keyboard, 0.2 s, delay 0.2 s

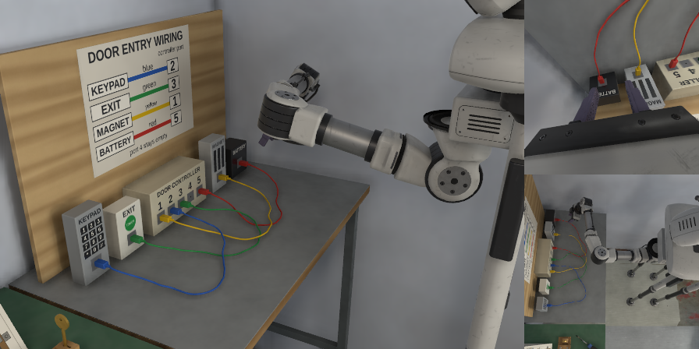R 17 537 1487, -45 86 22, -45 -1 -89, 48. Base. Camera 692, 0 40 92, 100 0 0

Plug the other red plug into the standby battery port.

> d4 r4 s4
